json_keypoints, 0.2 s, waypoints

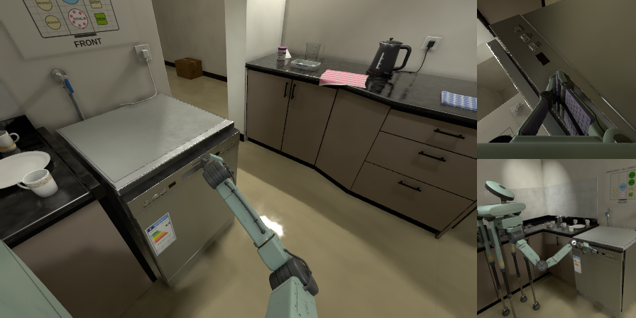R 749 511 780, 61 65 -46, -64 6 -77, 0. Base. Head 32 39. Camera 229 45 1343, 66 41 -63, 52 -85 0
{"arm": {"points": [675.5, 434.0, 834.8, 755.1, 510.8, 787.4, 742.4, 512.0, 772.1]}, "base": [0.0, 0.0, 0.000], "head": [0.550, 0.679]}

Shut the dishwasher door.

{"arm": {"points": [682.4, 458.6, 839.7, 763.4, 534.9, 793.7, 750.8, 536.4, 778.3]}, "base": [-0.1, 0.0, 0.000], "head": [0.554, 0.676]}
